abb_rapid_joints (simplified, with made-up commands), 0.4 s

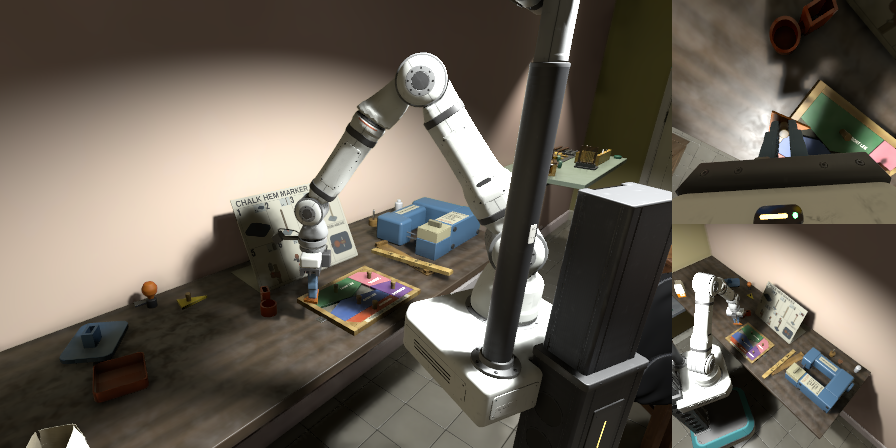R joints -53 29 119 0 33 -9, 334 364 80, 0 0 -100, 89 -46 0, 13. Torso joints 549. Base. Camera -535 677 618, 86 -37 -36, -39 -92 1
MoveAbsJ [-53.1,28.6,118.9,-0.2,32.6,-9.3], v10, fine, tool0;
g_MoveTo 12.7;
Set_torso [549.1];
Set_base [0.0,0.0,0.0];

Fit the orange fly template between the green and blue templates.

MoveAbsJ [-48.3,27.6,124.2,0.1,28.1,3.0], v150, fine, tool0;
g_MoveTo 8.4;
Set_base [0.1,0.0,0.0];
